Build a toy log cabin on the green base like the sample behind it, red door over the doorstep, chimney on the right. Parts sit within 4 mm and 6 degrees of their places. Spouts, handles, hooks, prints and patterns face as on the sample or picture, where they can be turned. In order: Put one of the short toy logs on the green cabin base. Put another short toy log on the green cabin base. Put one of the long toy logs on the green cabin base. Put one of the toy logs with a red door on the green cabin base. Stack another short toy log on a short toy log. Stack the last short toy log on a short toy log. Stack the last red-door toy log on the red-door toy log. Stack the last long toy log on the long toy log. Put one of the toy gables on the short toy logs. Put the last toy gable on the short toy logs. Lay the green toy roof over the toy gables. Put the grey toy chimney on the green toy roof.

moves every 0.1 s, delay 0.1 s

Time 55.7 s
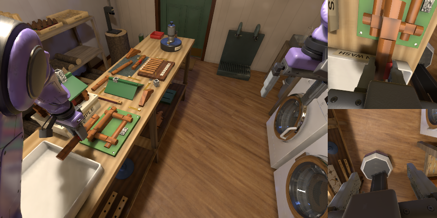C546 R590571333500600500595500469094e593507249 L428626338500600500594500467029e462516285

L547511543500502500500e500514517
L543512546e498518522
L538513546
L530511539501501499500
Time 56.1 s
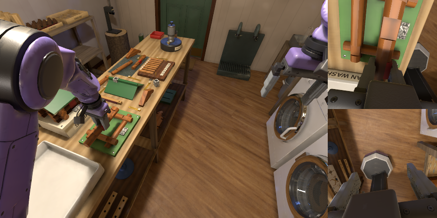C546 R590571333500600500595500469094e593507249 L443630354499600499594500465029e462522292

L523509529
L513505516
L506502507
hold
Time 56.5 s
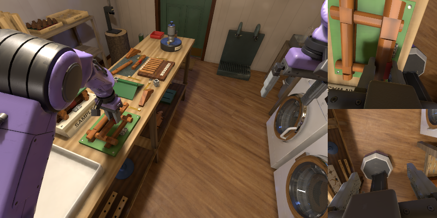C546 R590571333500600500595500469094e593507249 L449632362500600500593500464029e463527296

hold
hold
L500511500
L500523500
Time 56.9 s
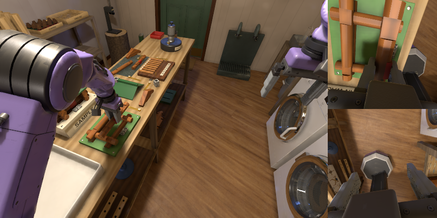C546 R590571333500600500595500469094e593507249 L449633362500600500593500464029e463527297

L500532499
L499532500
L500526500
L500519500
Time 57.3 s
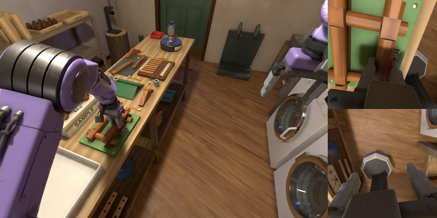C546 R590571333500600500595500469094e593507249 L449644362500600500593500464029e462533301

L500513499
L500509499
L500506499
hold
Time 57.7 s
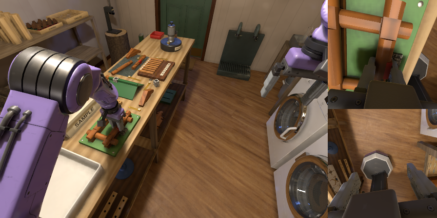C546 R590571333500600500595500469094e593507249 L449648362500600500593500464029e462535303

hold
L500501500500500500518
hold
L500500500
L500496500
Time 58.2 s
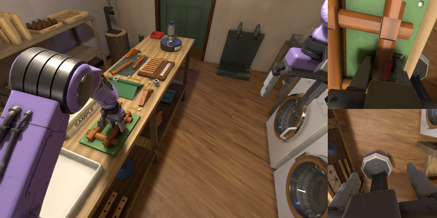C546 R590571333500600500595500469094e593507249 L449648362500600500593500464047e462535303

L500485500
L499472499500499500500
L493460493500495500500e503476482
L485455486500489500500e502472476
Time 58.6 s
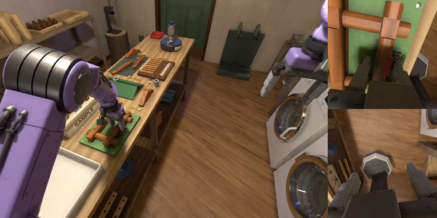C546 R590571333500600500595500469094e593507249 L449642362500600500594500465047e462530299

L477460479500483500500e500472476
L473469475499479500500e497476478
L471477473499478500500e497480481
L470482472499478500500e497483482
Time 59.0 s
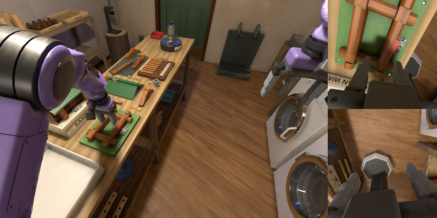C546 R590571333500600500595500469094e593507249 L440627353500600500599500489047e462521291

L470483472500478500500e498485482
L471483472500477500500
L471483473500477500500
L470484473499478500500
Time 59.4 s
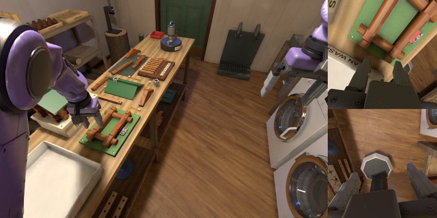C546 R590571333500600500595500469094e593507249 L431622344500600501599500514047e461515284

L470486473499478500500
L470489472499478500500
L471491473500477500500
L471494473500478501500
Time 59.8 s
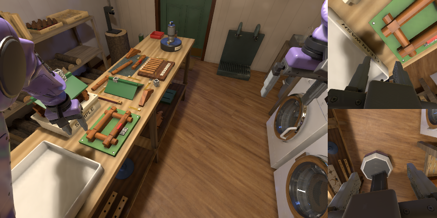C546 R590571333500600500595500469094e593507249 L420617334500600500591500541047e459512279

L471496473500478501500
L470499472499478500500
L470500472499477500500e496499500
L470500472499477500500
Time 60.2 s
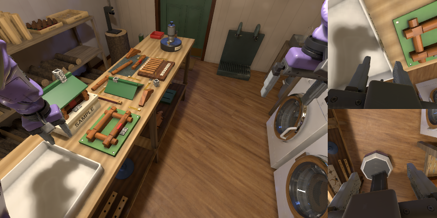C546 R590571333500600500595500469094e593507249 L409616324500600500576500565047e457510278

L471500473500478501500
L471500473500478501500
L471500473500478501500
L471500472500478500500
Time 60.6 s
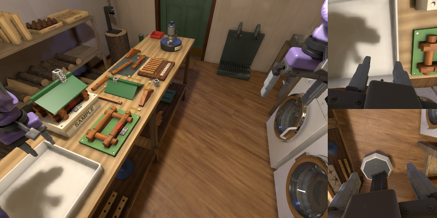C546 R590571333500600500595500469094e593507249 L397616313500600500552500585047e454510278

L471500473500478500500
L470500473500478500500
L470500473499478500500
L471500472499477500500
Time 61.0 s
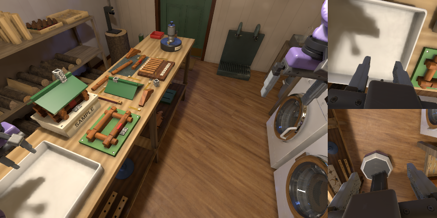C546 R590571333500600500595500469094e593507249 L388616304500600501530499595047e448510278

L471499473499477501500e486503507
L471500473500478501500e485504507
L471500473500478501500
L471500472500478500500
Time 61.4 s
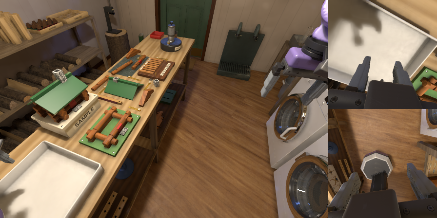C546 R590571333500600500595500469094e593507249 L378616294500600500502500600047e442511280

L470500472500478500500
L470500472500478500500
L471502473499478501500
L471504473499477501500
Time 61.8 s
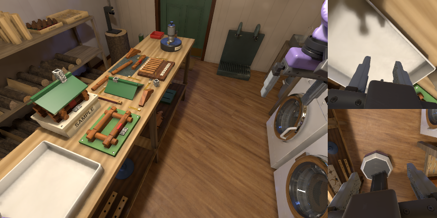C546 R590571333500600500595500469094e593507249 L367616284501600501474500597047e434512281

L471507473499477501500
L470509473500478500500
L470512473500478500500
L470513472500478501500
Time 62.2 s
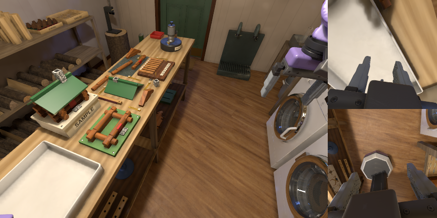C546 R590571333500600500595500469094e593507249 L356618274501600500448500586047e423515281

L471514472500478501500
L471514473500478501500e469517500
L471515473500478500500
L471515473500478500500
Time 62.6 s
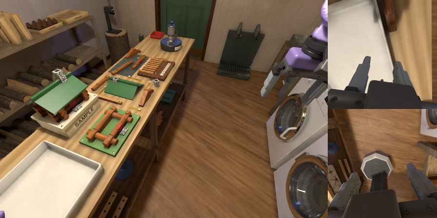C546 R590571333500600500595500469094e593507249 L344624263500600500424500565047e411521281

L471515473500478501500
L472514473499479501500
L477512478499482501500
L482508483500486501500
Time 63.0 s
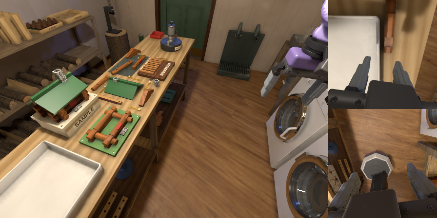C546 R590570333500600500595500469094e593507249 L336629254500600500411500545047e400528278

L490504491500492501500
hold
hold
L500500500500500500500
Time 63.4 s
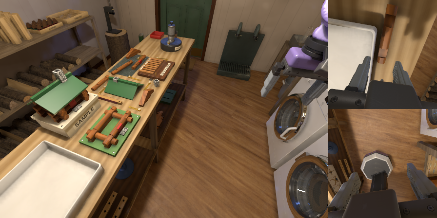C546 R590571333500600500595500469094e593507249 L332631251500600500407500536047e398529276

hold
hold
L496501496499500497488
L491502493497500493500
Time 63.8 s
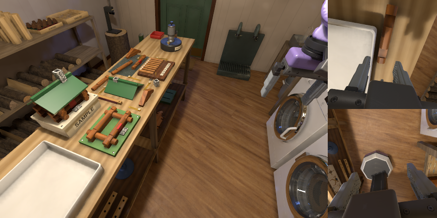C546 R590571333500600500595500469094e593507249 L332631251501600500407501536036e397530276

L488503490496500490500
L486503490496500490500
L486503489496500490500
L487504489496500491500
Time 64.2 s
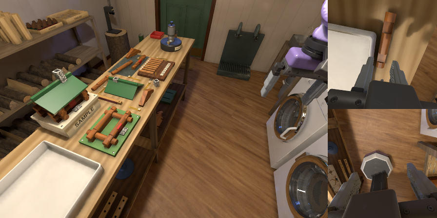C546 R590571333500600500595500469094e594507249 L327632247513599495408514536035e390537273

L490508491
L492513493
L497520495
L502526496500501500500
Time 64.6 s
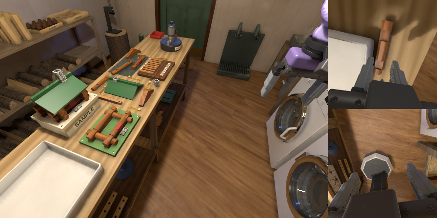C546 R590571333500600500595500469094e593507249 L324636244518598493409520536035e385543270

L505530497
L506531498
L506531498
L506529498
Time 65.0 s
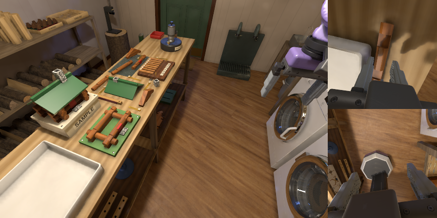C546 R590571333500600500595500469094e593507249 L326647243518598492409520536035e383547269

L505525498
L504519498
L502511499
hold
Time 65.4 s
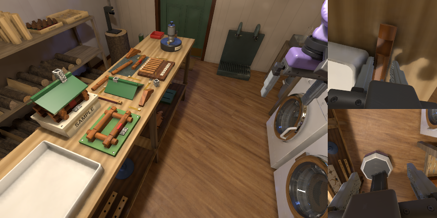C546 R590571333500600500595500469094e593507249 L327655243518598492409520536035e381550268

hold
L501500500500500500483
hold
hold
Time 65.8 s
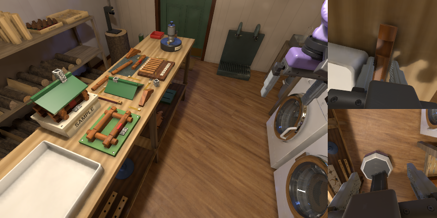C546 R590571333500600500595500469094e593507249 L327655243518598492409520536027e381550268

hold
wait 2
L500486500
L500470500501500501500
L500451501501500502500
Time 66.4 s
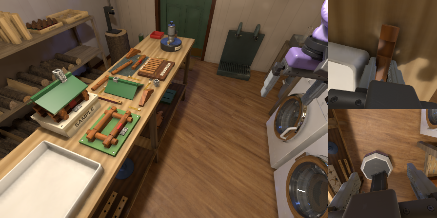C546 R591570333500600500595500469094e594507249 L327651243518598493409519537027e383548269

L502441503501501502500
L507436507500503502500
L513438513500506501500
L523447522501510501500e538465519
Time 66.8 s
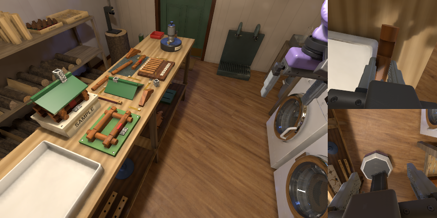C546 R590571333500600500595500469094e593507249 L330627246514599493410516541027e391535273

L531457531501513501500
L540472539501516501500
L544484544501518501500
L547494547501520500500
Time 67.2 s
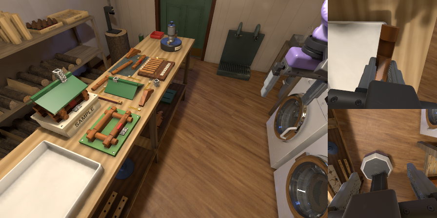C546 R590570333500600500595500469094e593507249 L342617258511599492418513556027e408524281

L547499547501520500500
L547501547501520500500
L547501547502520501500e549489513
L547500548502520501500
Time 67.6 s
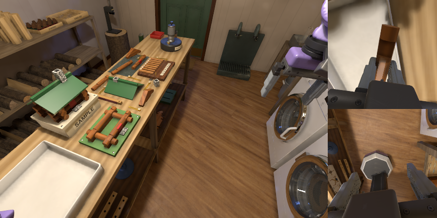C546 R590570333500600500595500469094e593507249 L358617275507599491434512574027e426518287

L548500548502520501500
L548501548501520500500
L547501548502520500500
L547501548502520500500
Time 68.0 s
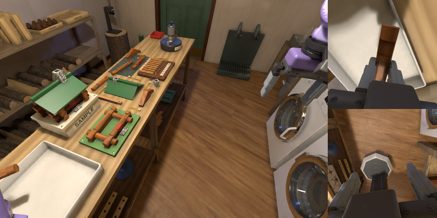C546 R590571333500600500595500469094e593507249 L375617292504600491454509588027e443516288

L547500548502520500500e540499496
L548501548502520500500e537502496
L548501548502520500500e534503496
L548503548502520499500
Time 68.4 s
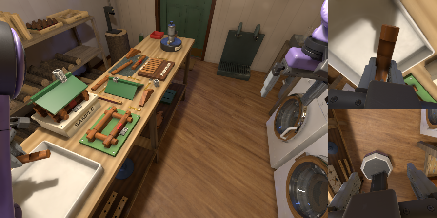C546 R590571333500600500595500469094e593507249 L393617312500600493480507598027e457517287

L547506548502520499500e517499494
L547511548503520499500e506497494
L547514548503520499500e500498497
L546518547503520499500e496501503
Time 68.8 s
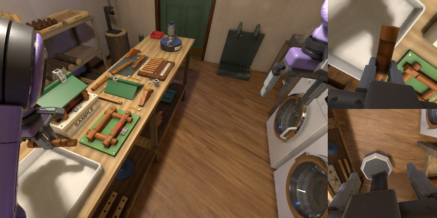C546 R590571333500600500595500469094e593507249 L410621329499600495505505600027e461516286

L546521546503519499500e495506509
L546524546503519499500e498511514
L544524544503518499500
L537521537502515499500
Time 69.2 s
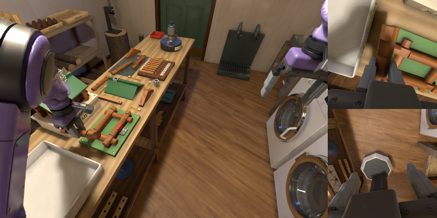C546 R590571333500600500595500469094e593507249 L424628343499600498525502597027e461520290

L529516529502511499500
L517509517502507499500
L508504507
hold
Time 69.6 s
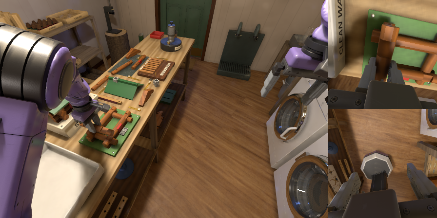C547 R590571333500600500595500469094e593507249 L431632350499600500535500594027e462523293

hold
hold
L500504501496500501500
L500508500493500503500
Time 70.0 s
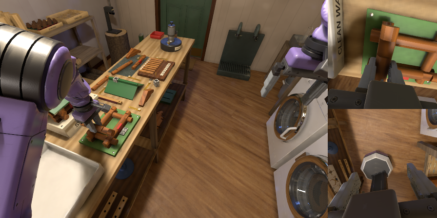C546 R590571333500600500595500469094e593507249 L431632350500600499535501594027e462524294

L500512500491500504500e500514513
L500513500490500504500e498515513
L499516500490500503500
L499518499491500503500
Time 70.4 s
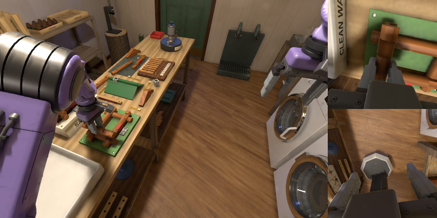C546 R590571333500600500595500469094e593507249 L431638350495599485535516592027e462530299

L499517499494500502500
L500514500
L500510500
L500508500
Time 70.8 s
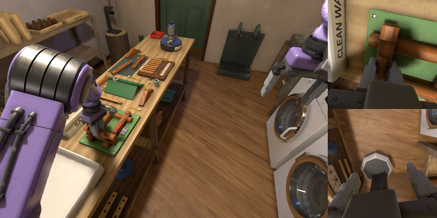C546 R590571333500600500595500469094e593507249 L431643350493598481534520592027e462535302

L500505500
hold
hold
L500500500501500500520
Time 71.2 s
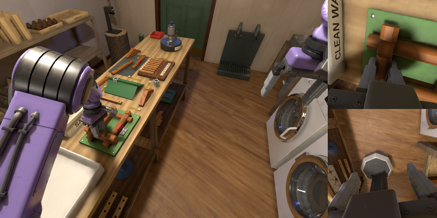C546 R590571333500600500595500469094e593507249 L431644350493598482534520592027e462535303

L500500501502500499500
L500499501503500498500
L500497501503500498500
L500487500503500499500
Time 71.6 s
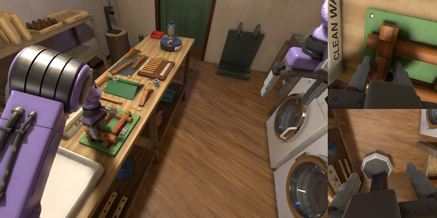C546 R590571333500600500595500469094e593507249 L431643350495599485534516592047e461534302

L499476501503500499500
L493462502504497499500
L484453503504494499500
L475449503503491499500
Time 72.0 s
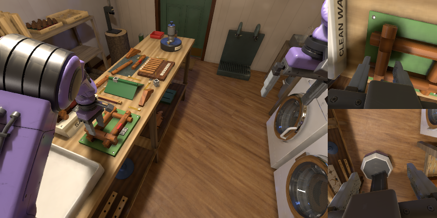C546 R590571333500600500595500469094e593507249 L428632351496599489532512594047e460527297

L469450504503490499500
L465452505503489499500
L464453506503488499500
L463453506503488499500
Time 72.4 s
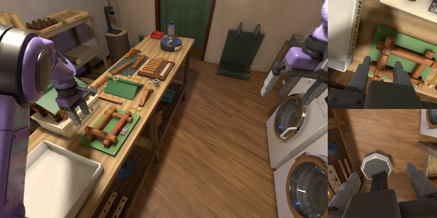C546 R590571333500600500595500469094e593507249 L417614353499600493519507598047e454520292

L463454506503488499500e483491493
L463455505503488500500
L465456505503488500500
L471464505503490500500
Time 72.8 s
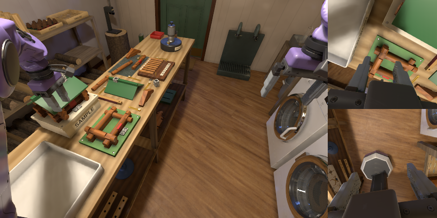C546 R590571333500600500595500469094e593507249 L402596355500600497502503600047e447517289

L478473503503493500500
L487485502
L495493501
L499499500501499501500
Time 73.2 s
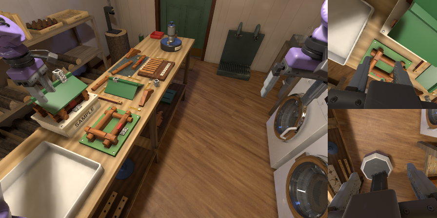C546 R590571333500600500595500469094e593507249 L398590356500600499497501600047e444516288

hold
hold
hold
L500500500 B500500499
B500500490
